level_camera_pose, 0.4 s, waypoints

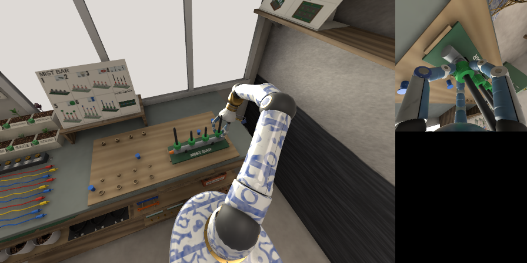R 124 664 575, -32 90 -29, -69 -43 -59, 32, tips 0 -19 143, 24 12 146, -23 12 146. Base. Camera 1514, 0 75 66, 100 0 0
R531666394468590471431457441032t500500500i500500500m500500500 B500500500

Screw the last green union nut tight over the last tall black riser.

R532666393457590490413456479017t500512494i471488484m525488486
